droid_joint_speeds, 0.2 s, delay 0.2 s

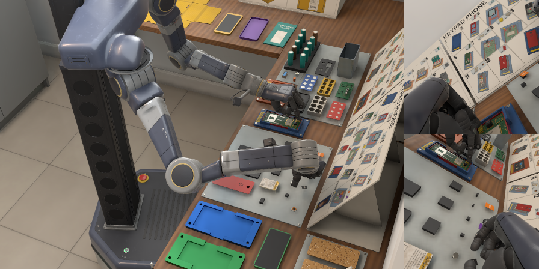R joints 48 61 -59 62 82 -91 -59, 532 -283 794, -16 -1 -99, 39 92 -8, 6, tips 17 32 106, 18 62 108, 6 44 74, -10 40 66, -21 39 60. L joints 46 18 -88 99 -29 -33 49, 537 -9 791, 60 -21 -77, -73 27 -63, 0, tips 21 -44 81, 17 -47 124, 6 -44 74, -10 -40 66, -22 -38 59. Torso joints 480. Base. Camera 439 -1351 1992, -11 72 -69, 99 10 -6

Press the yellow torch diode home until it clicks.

[0.00, 0.00, 0.00, 0.00, 0.00, 0.00, 0.00, 0.94, 0.000, 0.000, 0.000, 0.000, 0.000, 0.000, 0.000, 0.000, 0.000, 0.000, 0.000, 0.000, 0.000, 0.000, 0.000, 0.01, 0.04, -0.01, -0.01, 0.04, 0.01, -0.01, 1.00, 0.000, 0.000, 0.000, 0.000, 0.000, 0.000, 0.000, 0.000, 0.000, 0.000, 0.000, 0.000, 0.000, 0.000, 0.000, 0.000, 0.000, 0.000, 0.00]
